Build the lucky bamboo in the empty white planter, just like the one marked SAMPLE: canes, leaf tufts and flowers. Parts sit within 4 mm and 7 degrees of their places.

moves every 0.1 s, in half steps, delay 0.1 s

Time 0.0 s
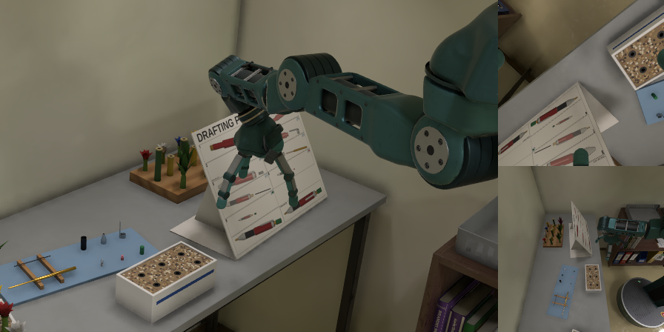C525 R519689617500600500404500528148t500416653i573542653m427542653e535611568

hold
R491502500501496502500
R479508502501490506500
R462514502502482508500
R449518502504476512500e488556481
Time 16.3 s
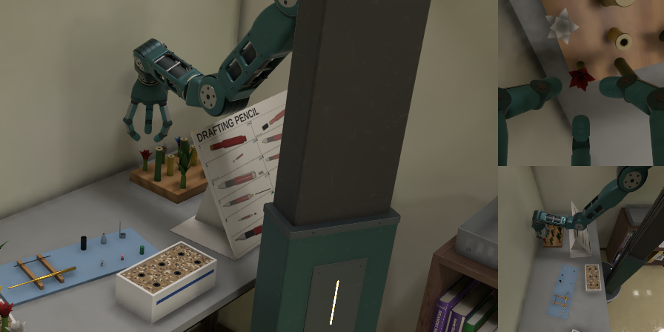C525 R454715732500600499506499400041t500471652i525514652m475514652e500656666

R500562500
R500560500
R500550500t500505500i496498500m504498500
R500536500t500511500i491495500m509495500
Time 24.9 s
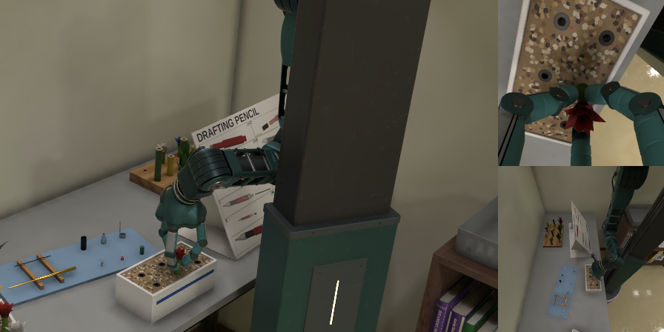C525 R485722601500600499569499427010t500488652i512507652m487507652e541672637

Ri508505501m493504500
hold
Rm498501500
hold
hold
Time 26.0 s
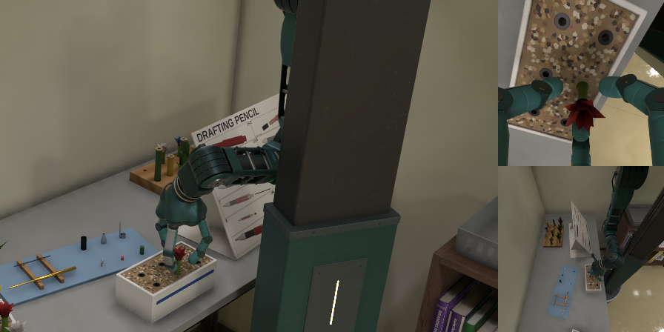C525 R485721601500600499569499427041t500471652i525514653m475514652e541672637

R499462503
R491464514502500499500
R484472529503502496500
R472474551503504496500
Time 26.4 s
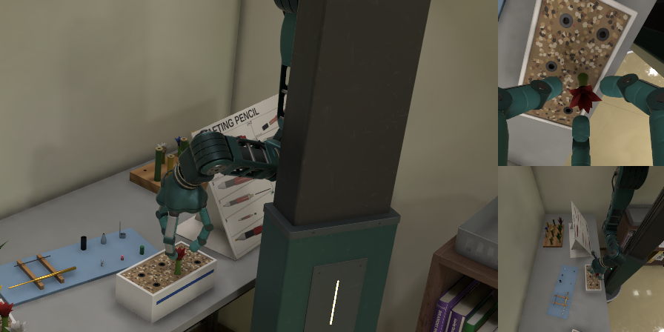C525 R484714602500600500569500427042t500471652i526515653m475515652e540672636

R465472571501506497500
R459472585501508497500
R458474592501508497500
R457476595501510497500
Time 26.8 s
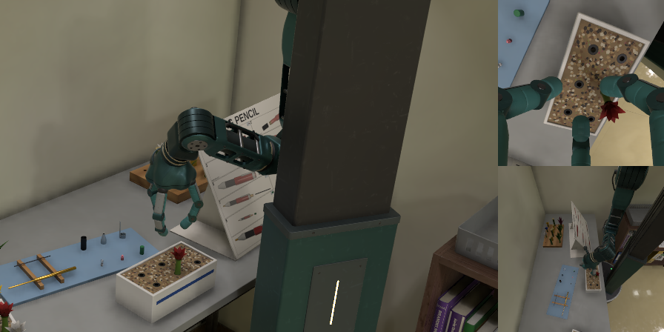C525 R478708615503600500566498424042t500471652i526515653m475515652e541672633

R458478597499514498500
R459480598500516500500
R462482599500518500500
R467484601502520499500
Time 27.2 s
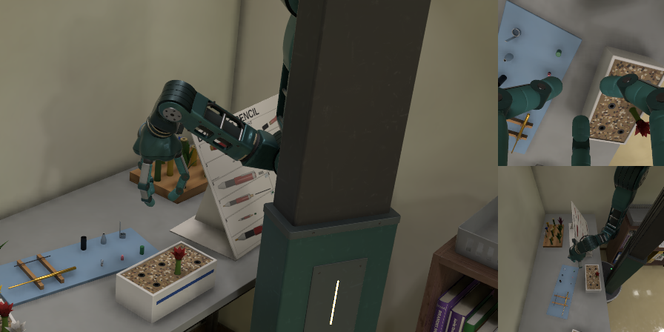C525 R469703636505600498558496419042t500471652i526515653m475515652e536673630

R473488603503524501500
R480490603503528501500
R487494604501530502500
R495496607502532504500
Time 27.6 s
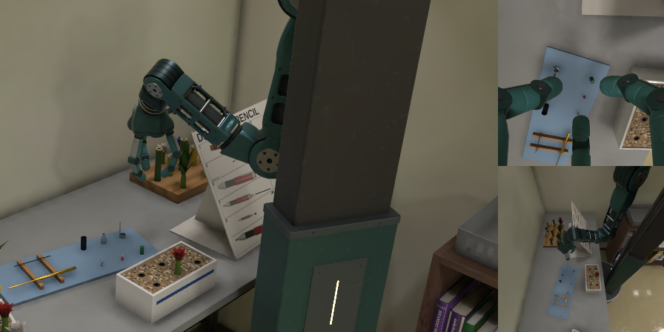C525 R464700657505600498544496410042t500471652i526515653m475515652e527672631

R500498606505532504500
R504498606505528504500
R503496605504524503500
R500492595504518503500
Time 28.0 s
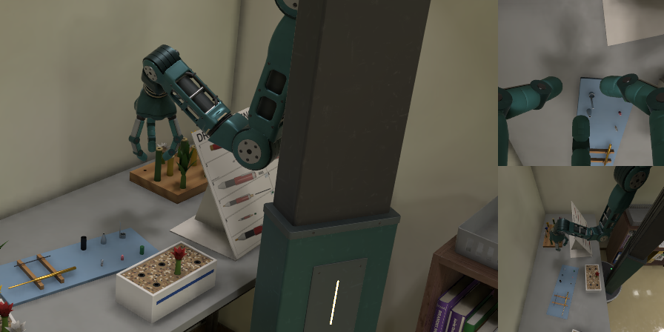C525 R464700679502600498523498403042t500471652i526515653m475515652e520671637

R495492582504514503500
R497494558503510501500
R497494538503508501500
R499496519
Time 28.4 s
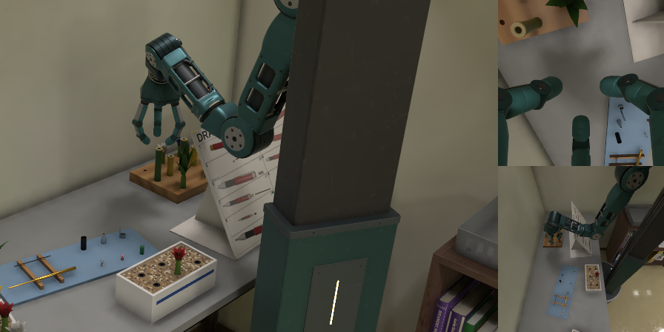C525 R464698696500600499513499401042t500471652i526515653m475515652e514669645

hold
hold
hold
hold
B501500500
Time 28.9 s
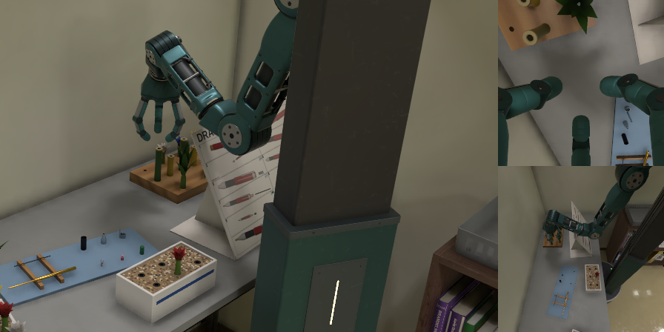C525 R464698699500600500510500401042t500471652i526515653m475515652e513668646

B508500500
B520500500
B527500500
B521500500
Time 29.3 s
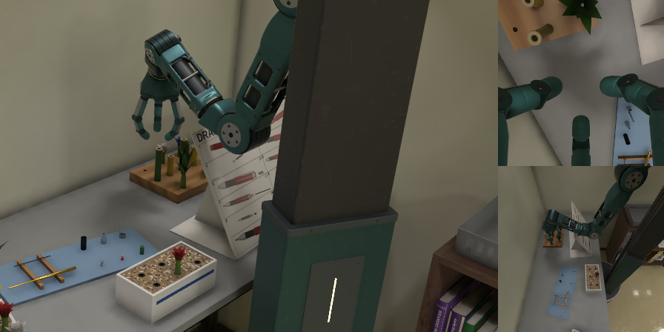C525 R463697700500600500510500401042t500471652i526515653m475515652e512668649

hold
hold
hold
hold
